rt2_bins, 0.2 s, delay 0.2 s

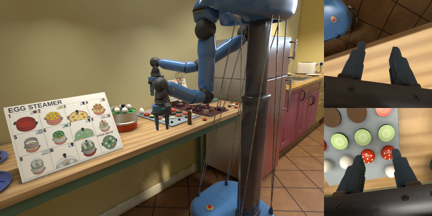R 496 258 181, -1 7 -100, -7 99 7, 46. L 122 511 84, 0 1 -100, 50 86 1, 41. Base. Camera -659 1141 446, 75 -61 -25, -64 -77 -5

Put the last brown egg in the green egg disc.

0 124 117 129 128 128 128 129 128 128 128 128 128 128 143 128 128 128
